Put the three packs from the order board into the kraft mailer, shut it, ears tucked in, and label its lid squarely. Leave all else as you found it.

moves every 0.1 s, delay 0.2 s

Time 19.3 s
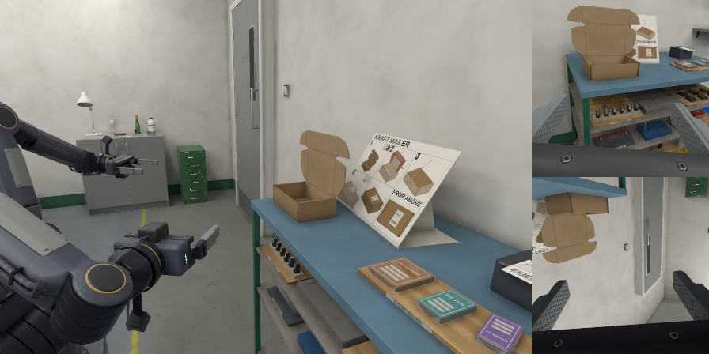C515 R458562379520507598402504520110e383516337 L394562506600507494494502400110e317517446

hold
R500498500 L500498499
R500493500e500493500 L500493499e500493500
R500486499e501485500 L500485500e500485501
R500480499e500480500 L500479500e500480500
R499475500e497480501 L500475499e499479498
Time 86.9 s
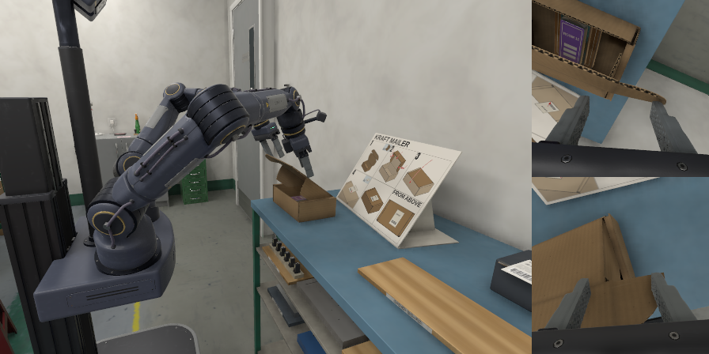C515 R526563475538589526515522403064e472510389 L503563532545589507445521581064e405501555

R488528495505500493500 L489529496501500492500
R490529496505500493500 L491529497501499492500
R493528497505500494500 L493527498500499492500
R494527498506500495500e502505494 L495526498499500492500
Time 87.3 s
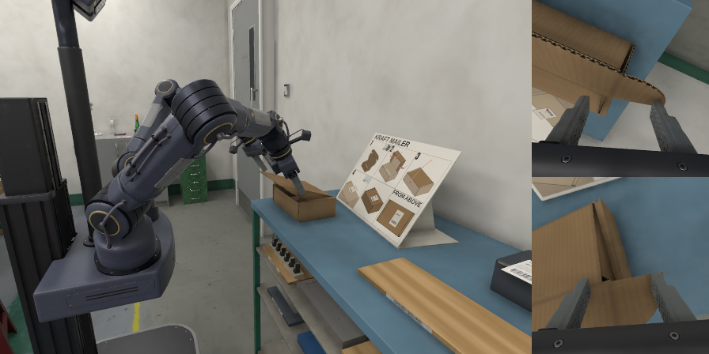C515 R522574473546583531516526405064e468508384 L500574530555583509448526581064e400499555

R496522499507501497500 L497521498497500493500e502504504
R497518500507501499500 L498517498496500494500
R498510501507500500500 L499510498495500496500
R499505501507500501500 L499505499494500497500
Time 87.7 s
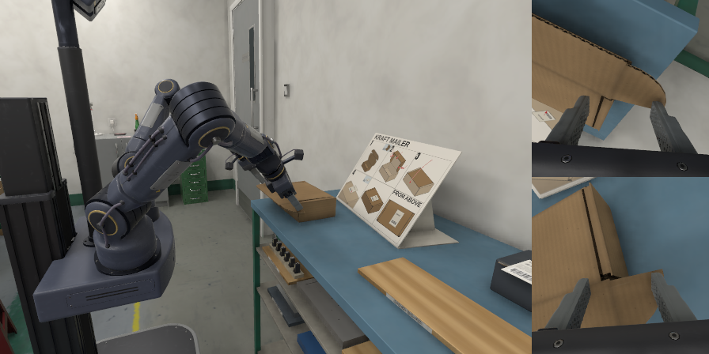C515 R520584473551577538517534408064e468510381 L499584530564577506451534580064e400500556

R499503501507500502500 L499503499493499497500
R499502501506500503500 L499503498493499497500
R499502501507501503500 L500503498494500497500
R499503501507501502500 L500502498494500497500
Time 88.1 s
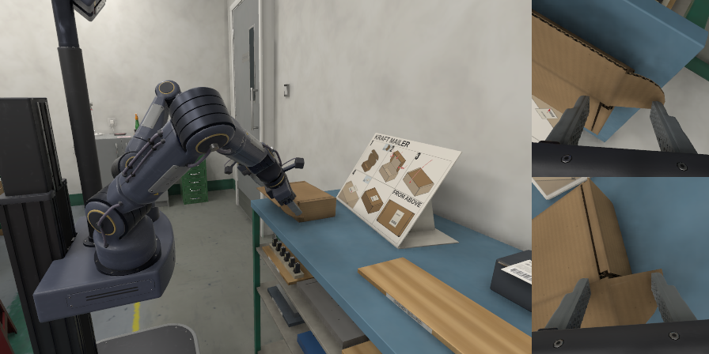C515 R520586473549574546516544412064e469512378 L499586529567574499452544576064e399500558

R498502502506500502500 L500502498493500498500
R498502502506500502500 L500502497493500498500
R497501502507500502500 L500501497494499497500
R496501503507500503500 L500501497494499497500
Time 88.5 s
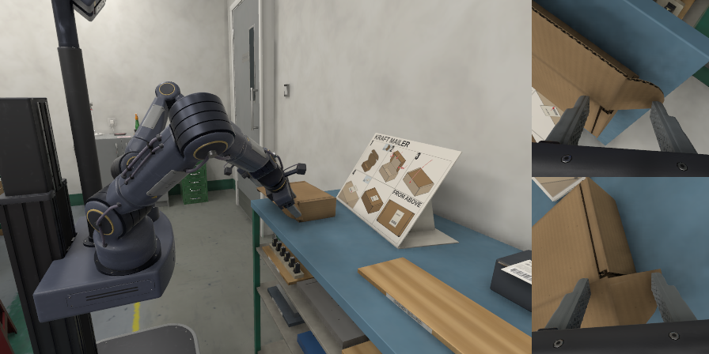C515 R520587474547571553514553416064e469514375 L499587528570571492454553571064e398502559

R496501504507500503500 L500501495493500497500
R495501505506500503500 L499502493494500497500
R493501507505500502500 L499502489495500498500
R492501509504500501500 L500501489496500499500
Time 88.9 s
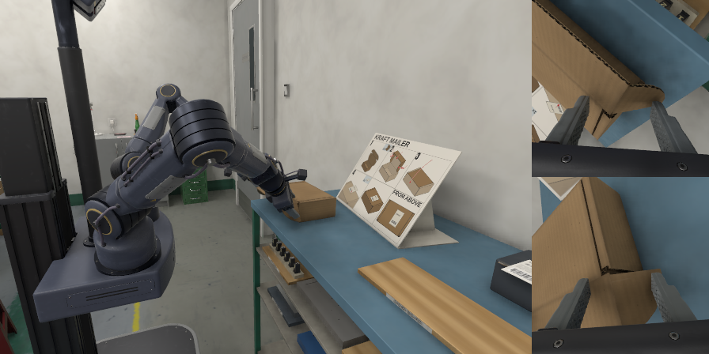C515 R519588476544567559511561422064e469517373 L499588526573567486456561565064e398504562

R494501507 L501500491
R496500504499500500500 L500500495501500500500
R497500501497500499500 L499499497503500501500
R497500501497500499500 L498499498503500501500
